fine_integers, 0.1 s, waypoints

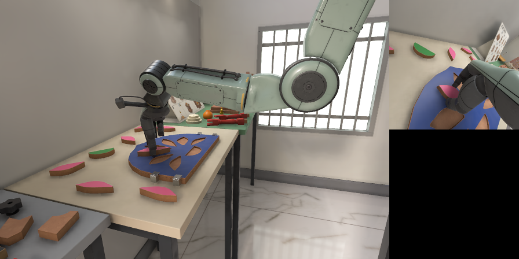R 451 407 38, 0 0 -100, 100 8 0, 19, tips 20 30 148, 20 82 150, 8 54 75, -14 51 68. Base. Camera -261 410 302, 94 -20 -28, -22 -98 -4
45089,40663,3785,-21255,-23103,25,1857,1977,3000,14836,2012,8151,15019,823,5383,7524,-1355,5128,6762,0,0,0

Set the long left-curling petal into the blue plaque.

45090,40664,3831,-21423,-22939,11,2165,1950,2804,14848,1993,8344,15038,822,5386,7515,-1353,5132,6755,-2,0,0
